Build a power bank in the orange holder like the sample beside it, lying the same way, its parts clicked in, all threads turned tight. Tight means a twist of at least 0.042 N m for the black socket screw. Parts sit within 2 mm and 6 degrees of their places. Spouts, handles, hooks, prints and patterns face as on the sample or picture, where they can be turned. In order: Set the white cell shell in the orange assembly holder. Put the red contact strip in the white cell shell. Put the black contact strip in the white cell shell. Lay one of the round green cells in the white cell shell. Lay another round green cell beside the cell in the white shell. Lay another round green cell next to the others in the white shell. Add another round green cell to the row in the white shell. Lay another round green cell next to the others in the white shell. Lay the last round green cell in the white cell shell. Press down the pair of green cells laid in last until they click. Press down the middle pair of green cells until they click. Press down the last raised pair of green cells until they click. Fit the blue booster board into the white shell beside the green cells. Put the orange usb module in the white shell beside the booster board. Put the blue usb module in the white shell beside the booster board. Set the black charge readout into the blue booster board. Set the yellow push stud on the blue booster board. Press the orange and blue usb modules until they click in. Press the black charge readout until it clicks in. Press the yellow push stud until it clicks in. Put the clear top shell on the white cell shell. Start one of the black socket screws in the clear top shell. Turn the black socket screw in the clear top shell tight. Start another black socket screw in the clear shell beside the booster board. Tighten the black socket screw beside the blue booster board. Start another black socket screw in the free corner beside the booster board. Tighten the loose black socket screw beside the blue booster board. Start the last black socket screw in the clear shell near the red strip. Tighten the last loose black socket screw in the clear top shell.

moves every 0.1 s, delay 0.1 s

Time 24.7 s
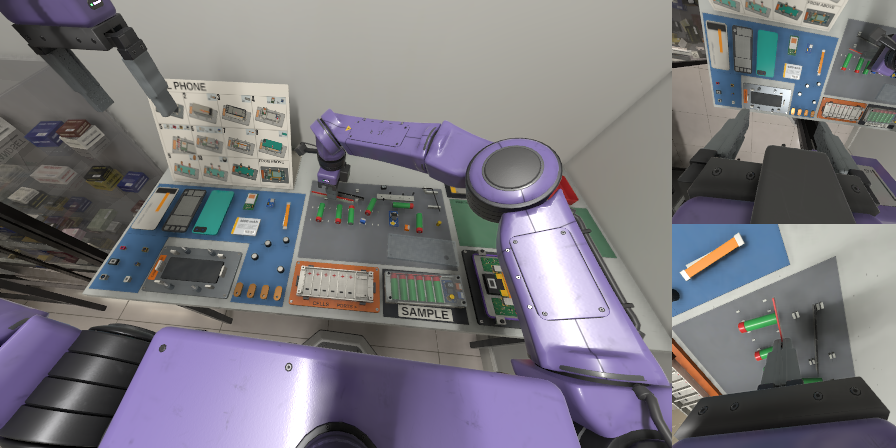C558 R498631351500600501525499597001e563551300 L426548331500600500599500488094e386527265 E507558

R500500426499493500500
R500501426499493500500
R500500427499493500500
R500500429499493500500
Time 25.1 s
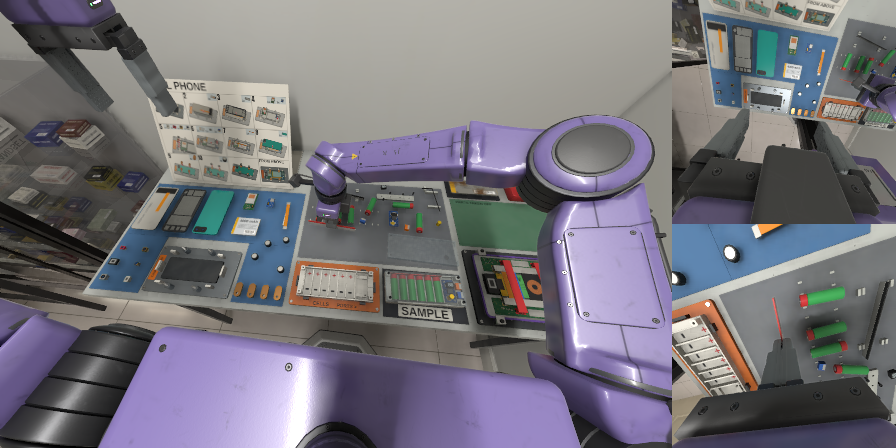C558 R498631325500600501517499599001e572544297 L426548331500600500599500488094e386527265 E507558

R499502438499494500500
R499505453499495500500
R500508470
R500508486
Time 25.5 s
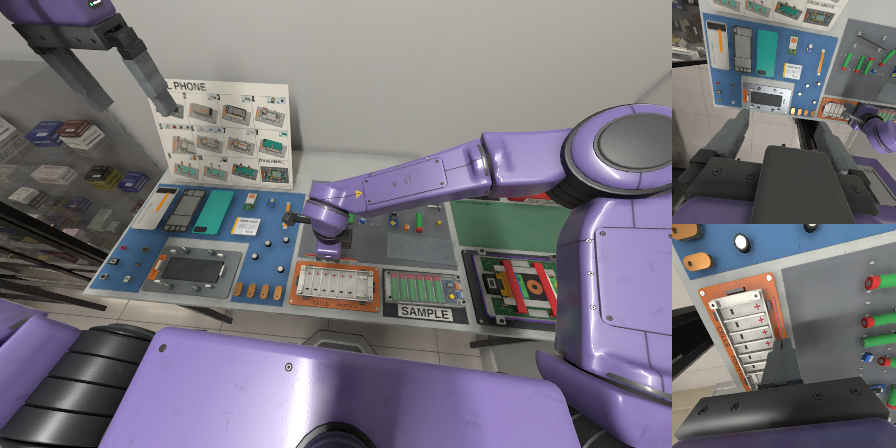C558 R498632304500600501510499600001e574542296 L426548332500600500599500488094e386527266 E507558

R500506495
hold
hold
hold
